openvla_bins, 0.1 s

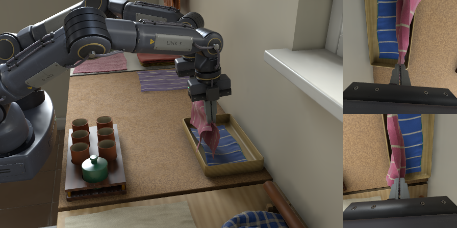R 113 12 1109, 10 88 47, 98 -18 12, 2. L 80 -68 1266, 10 88 47, -98 18 -11, 2. Base. Camera 676, -1 -89 -45

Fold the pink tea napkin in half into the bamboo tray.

126 128 128 128 128 128 11 126 128 127 128 128 128 10 128 128 128
